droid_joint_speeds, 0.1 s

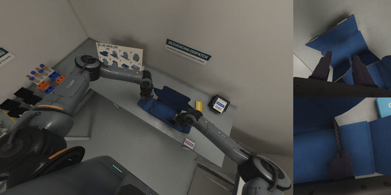R joints 63 26 -101 89 -55 -37 -35, 470 -107 859, 27 0 -96, 0 -100 0, 2. L joints 73 34 -104 89 -63 -14 12, 470 185 902, 3 -3 -100, 76 -65 4, 46. Torso joints 558. Base. Camera 209 30 1666, 33 20 -92, 53 -85 0

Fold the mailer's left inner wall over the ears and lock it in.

[0.01, 0.01, 0.00, 0.01, -0.01, 0.00, 0.01, 1.00, 0.30, 0.24, -0.46, 0.09, 0.23, 0.26, -1.41, 0.53, -0.004, 0.000, 0.000, 0.00]
